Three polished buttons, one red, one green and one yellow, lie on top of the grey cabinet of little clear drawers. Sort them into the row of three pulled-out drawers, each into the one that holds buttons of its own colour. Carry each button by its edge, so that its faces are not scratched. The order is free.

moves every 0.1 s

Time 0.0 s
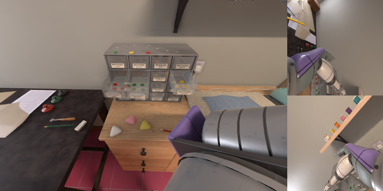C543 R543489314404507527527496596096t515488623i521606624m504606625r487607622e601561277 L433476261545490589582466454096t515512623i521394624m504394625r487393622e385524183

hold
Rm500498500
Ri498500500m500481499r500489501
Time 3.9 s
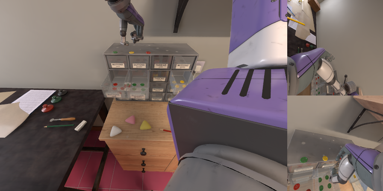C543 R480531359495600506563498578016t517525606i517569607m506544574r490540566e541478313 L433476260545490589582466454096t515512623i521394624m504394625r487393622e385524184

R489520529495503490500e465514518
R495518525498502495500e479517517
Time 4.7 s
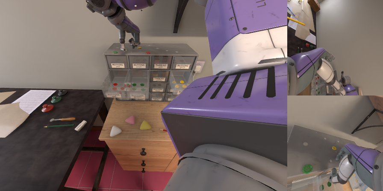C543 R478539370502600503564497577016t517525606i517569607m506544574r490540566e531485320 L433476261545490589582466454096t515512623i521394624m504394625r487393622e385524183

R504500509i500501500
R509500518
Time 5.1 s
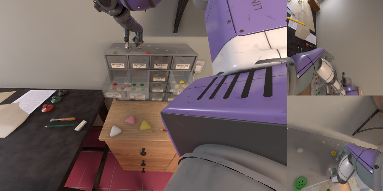C543 R482539377502600503564497577016t517525606i517569607m506544574r490540566e532487321 L433476261545490589582466454096t515512623i521394624m504394625r487393622e385524184

R513500527
R509500519
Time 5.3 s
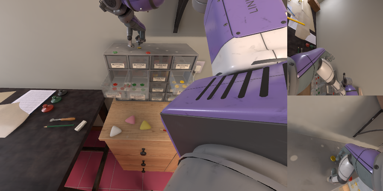C543 R485539384502600502564497577016t517525606i517569607m506544574r490540566e532488322 L433476261545490589582466454096t515512623i521394624m504394625r487393622e385524183

R505500510
hold
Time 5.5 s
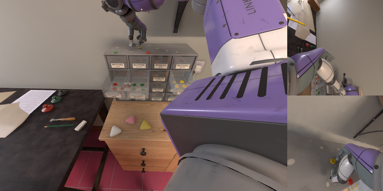C543 R486539385502600502564497577016t517525606i517569607m506544574r490540566e532489323 L433476261545490589582466454096t515512623i521394624m504394625r487393622e385524183

hold
hold
R501500504500496500500
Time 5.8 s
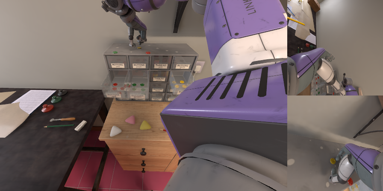C543 R486539385502600503564497577016t517525606i517569607m506544574r490540566e532489323 L433476261545490589582466454096t515512623i521394624m504394625r487393622e385524183

R503500508500492500500
R505500508500490500500
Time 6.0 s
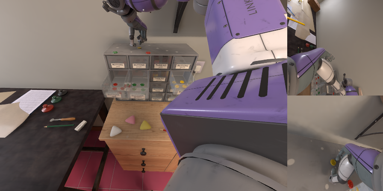C543 R486539387502600503559497580016t517525606i517569607m506544574r490540566e534489323 L433476261545490589582466454096t515512623i521394624m504394625r487393622e385524183

R505500507500491500500
hold
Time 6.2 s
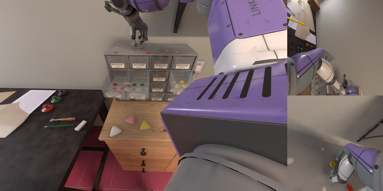C543 R487539388502600503555497584016t517525606i517569607m506544574r490540566e536490323 L433476261545490589582466454096t515512623i521394624m504394625r487393622e385524183

hold
hold
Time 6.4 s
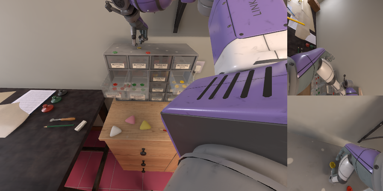C543 R488539389502600503553497585016t517525606i517569607m506544574r490540566e536490323 L433476261545490589582466454096t515512623i521394624m504394625r487393622e385524183

R501504504
R503508507
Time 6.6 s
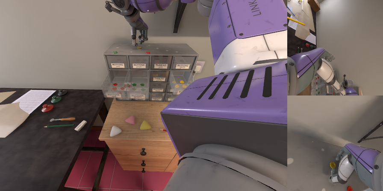C543 R488539389502600503553497585016t517525606i517569607m506544574r490540566e536490323 L433476261545490589582466454096t515512623i521394624m504394625r487393622e385524183

R503510506
R501508504
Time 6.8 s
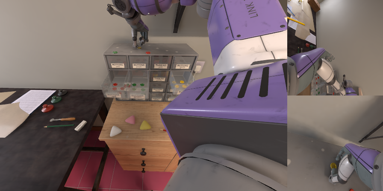C543 R488541391502600503553497585016t517525606i517569607m506544574r490540566e536491324 L433476261545490589582466454096t515512623i521394624m504394625r487393622e385524183

R500506502
R500504500
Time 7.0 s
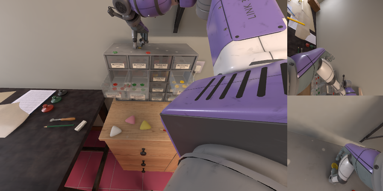C543 R488543392502600503553497585016t517525606i517569607m506544574r490540566e536492324 L433476261545490589582466454096t515512623i521394624m504394625r487393622e385524183

hold
hold
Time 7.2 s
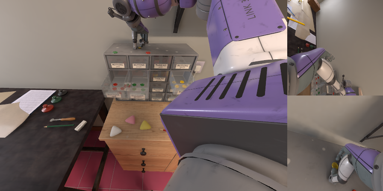C543 R488543391502600503553497585016t518525606i517569607m506544574r490540566e536492324 L433476261545490589582466454096t515512623i521394624m504394625r487393622e385524183

Rt500503500i500498500
Rt500505500i500495500
hold
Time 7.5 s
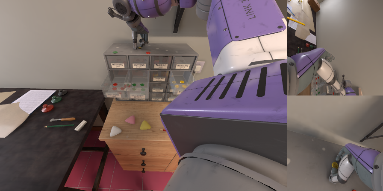C543 R488543391502600503553497585013t518527606i517568607m506544574r490540566e536492324 L433476261545490589582466454096t515512623i521394624m504394625r487393622e385524183

Ri500495500
Ri501495500
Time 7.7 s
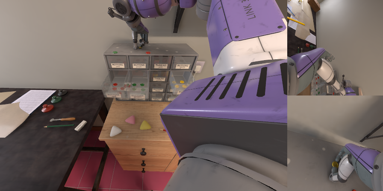C543 R488543391502600503553497585010t518529606i517566608m506543574r490540566e536492324 L433476261545490589582466454096t515512623i521394624m504394625r487393622e385524183

Rt499497500i500499500
Rt500500499i501498499m500500498r500500498
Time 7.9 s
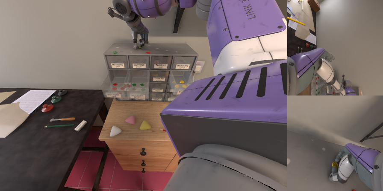C543 R488543391502600503553497585010t517528607i518564608m506543574r490540566e536492324 L433476261545490589582466454096t515512623i521394624m504394625r487393622e385524183

Rt500502498i500498498m500500497r500500497
Rt500504499i500496499m500500497
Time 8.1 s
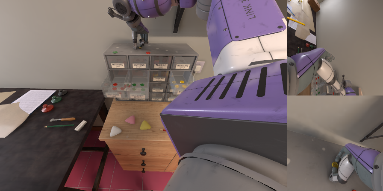C543 R488543391502600503553497585010t517528606i518564607m506544573r490540564e536492324 L433476261545490589582466454096t515512623i521394624m504394625r487393622e385524183

R500497500i500496499m500500497r500500497
R500493500m500500497r500500497
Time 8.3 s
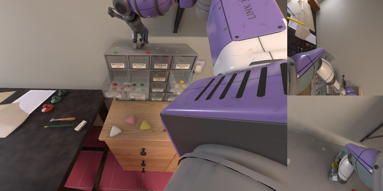C543 R489543391502600503553497585009t517529606i518564608m506544571r490540563e536492324 L433476261545490589582466454096t515512623i521394624m504394625r487393622e385524183

R500490500i501495498m500500497e500500500
R500491500m500500497r500500497
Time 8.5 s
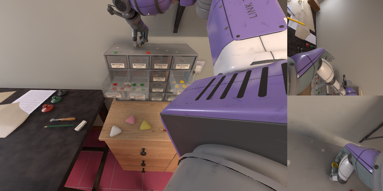C543 R489540391502600503553497585009t517529607i518564608m506544569r490540561e536491324 L433476261545490589582466454096t515512623i521394624m504394625r487393622e385524183

hold
R500498500m500500497r500501498
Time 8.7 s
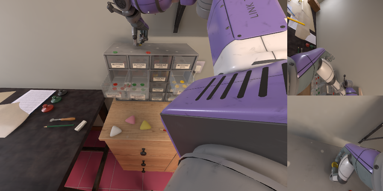C543 R489539391502600503553497585009t517529607i518563608m506544567r490540559e536491324 L433476260545490589582466454096t515512623i521394624m504394625r487393622e385524184

hold
hold
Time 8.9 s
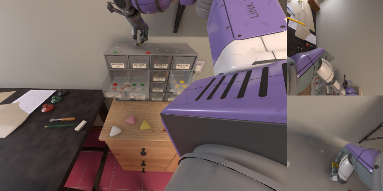C543 R489539391502600503553497585009t517529607i518563608m506544566r490541558e536491324 L433476260545490589582466454096t515512623i521394624m504394625r487393622e385524184

R511499491500501500500m500501499r500501499
R523498480500502500500
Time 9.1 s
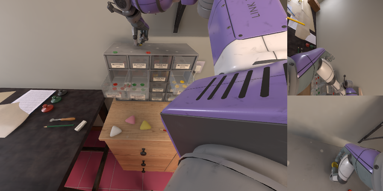C543 R491539390502600503553497584009t517529607i518563608m506544565r490542558e539491323 L433476260545490589582466454096t515512623i521394624m504394625r487393622e385524183

R533498472500503500500
R538499468499503500500
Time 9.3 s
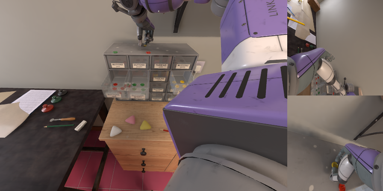C543 R495539386502600503555496584010t517529607i518563608m506544565r490542558e547491321 L434476260545490589582466454096t515512623i521394624m504394625r487393622e385524183

R540499466499503500500e549513490
R539499467499504500500e545514488
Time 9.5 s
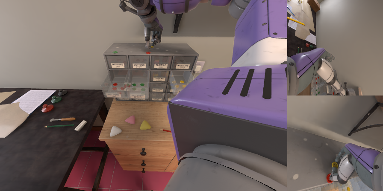C543 R506538376501600503557497582010t517529607i518563608m506545565r490542558e559493319 L433476260545490589582466454096t515512623i521394624m504394625r487393622e385524184

R539499467499504500500e541507481
R540500466499504500500e539502475
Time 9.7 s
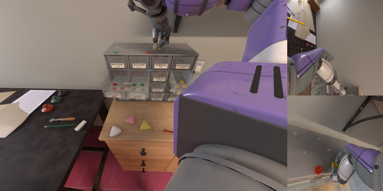C543 R515538369501600503559497581010t517529607i518563608m506545565r490542558e568495315 L433476261545490589582466454096t515512623i521394624m504394625r487393622e385524183

R541501465499504500500e537499470
R540501466499504500500e534494463
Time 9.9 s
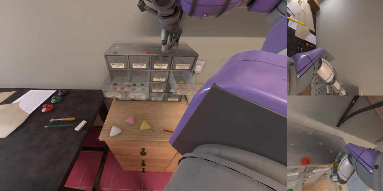C543 R521538364500600503561497579010t517529607i518563608m506545565r490542558e577496309 L433476261545490589582466454096t515512623i521394624m504394625r487393622e385524183

R539503467499504499500e529488456
R539507468499504499500e526489453
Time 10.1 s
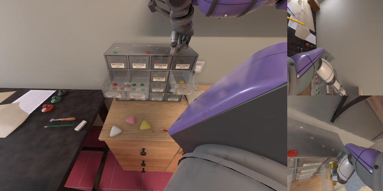C543 R532539355500600503563497577010t517529607i518563608m506545565r490542558e583494300 L433476261545490589582466454096t515512623i521394624m504394625r487393622e385524183

R537516471499505500500e525498460
R530525478499504500500
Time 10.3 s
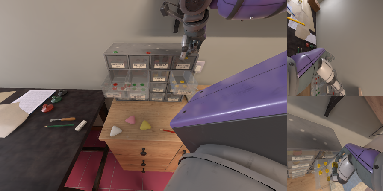C543 R540542348500600503566498575010t517529607i518563608m506545565r490542558e589494290 L433476261545490589582466454096t515512623i521394624m504394625r487393622e385524184

R516532491499503500500
R505536501
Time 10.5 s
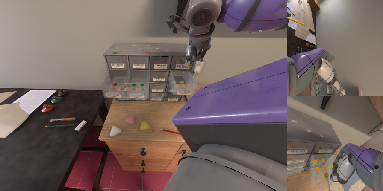C543 R544548346500600503567498574010t517529607i518563608m506545565r490542558e592496288 L433476261545490589582466454096t515512623i521394624m504394625r487393622e384525184

R499535505498501499500
R499534506
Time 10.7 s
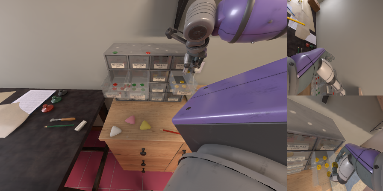C543 R544558346500600501568499573010t517529607i518563608m506545565r490542558e592497290 L433477261545490589582466454096t515512623i521394624m504394625r487393622e385524183

R500530506499501500500
R501526506
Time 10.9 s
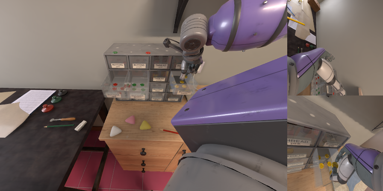C543 R544564348500600500569500573010t517529607i518563608m506545565r490542558e591499293 L433476261545490589582466454096t515512623i521394624m504394625r487393622e385524183

R500522505
R500521505
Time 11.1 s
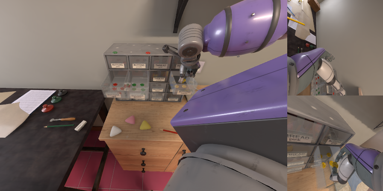C543 R544569349500600500569500573010t517529607i518563608m506545565r490542558e590500295 L433476261545490589582466454096t515512623i521394624m504394625r487393622e385524183

R500519505499500500500
R501517504
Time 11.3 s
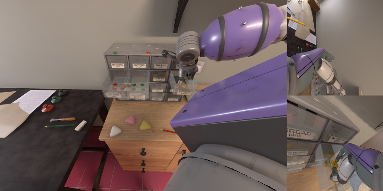C543 R544574350500600499569500573010t517529607i518563608m506545565r490542558e590502298 L433476261545490589582466454096t515512623i521394624m504394625r487393622e385524183

R501515503
R501514503
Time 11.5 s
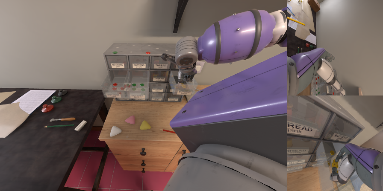C543 R544577351500600499569501573010t517529607i518563608m506545565r490542558e589503299 L433476261545490589582466454096t515512623i521394624m504394625r487393622e385524183

R500512503500500501500
R500510502
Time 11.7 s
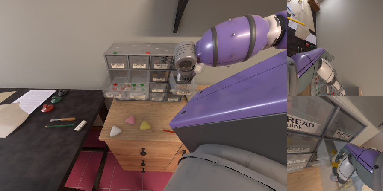C543 R544580351500600499569501573010t517529607i518563608m506545565r490542558e589504300 L433476261545490589582466454096t515512623i521394624m504394625r487393622e385524183

Rt500504498
R500501500
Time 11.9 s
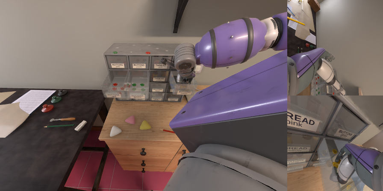C543 R544581352499600499569501573010t517529607i518563608m506545565r490542558e589504301 L433476261545490589582466454096t515512623i521394624m504394625r487393622e385524183

hold
hold
Rt500502499i500498499
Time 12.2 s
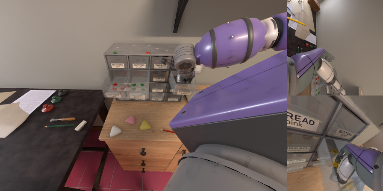C543 R544581352499600499569501573010t517529607i518564608m506545565r490542558e589504301 L433476261545490589582466454096t515512623i521394624m504394625r487393622e385524183

Rt500499500i500499500
Ri500501500
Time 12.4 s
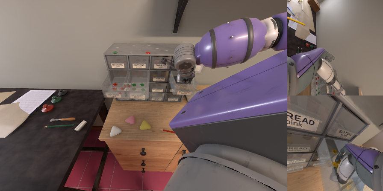C543 R544581352499600499569501573010t517529607i518564608m506545565r490542558e589504301 L433476261545490589582466454096t515512623i521394624m504394625r487393622e385524183

Rt500498500i500502500
Ri500503500m500500501r500500501
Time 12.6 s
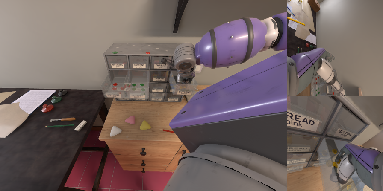C543 R544581352499600499569501573011t517528607i518564608m506545565r490542558e589504301 L433476261545490589582466454096t515512623i521394624m504394625r487393622e385524183

Rt500499500m500499505r500499504
Rt500501500m500500506r500499505
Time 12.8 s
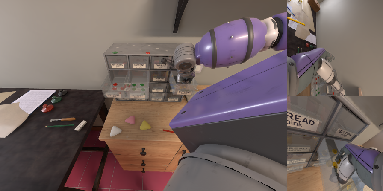C543 R544581352499600499569501573013t517527607i518566608m506544566r490542559e589504301 L433476261545490589582466454096t515512623i521394624m504394625r487393622e385524183

Rm500500506r500499505
Rm500500505r500499505
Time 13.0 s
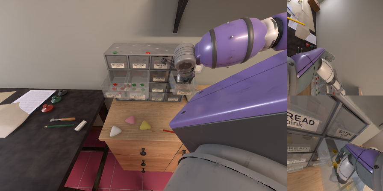C543 R544581352499600499569501573012t517528607i518566608m506544570r490541562e589504301 L433476261545490589582466454096t515512623i521394624m504394625r487393622e385524183

hold
hold
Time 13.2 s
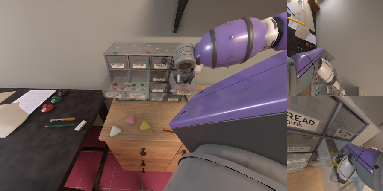C543 R544581352499600499569501573012t517528607i518566608m506544573r490540565e589504301 L433476261545490589582466454096t515512623i521394624m504394625r487393622e385524183

R500493498m500500501
R499484497
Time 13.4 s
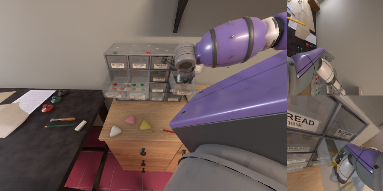C543 R544580351499600499569501573012t517528607i518566608m506544574r490540566e589503300 L433476261545490589582466454096t515512623i521394624m504394625r487393622e385524183

R499479496e503496492
R499477494501500499500e504496490
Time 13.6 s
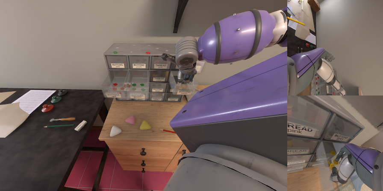C543 R544576350499600499569501573011t517528607i518566608m506544574r490540566e590502298 L433476261545490589582466454096t515512623i521394624m504394625r487393622e385524183

R499474494
R500470493
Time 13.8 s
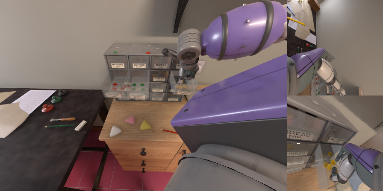C543 R544570349500600500569500573011t517528607i518566608m506544574r490540566e591501295 L433476261545490589582466454096t515512623i521394624m504394625r487393622e385524183

R500463492501500500500
R500459492501499500500t500497500i499502500
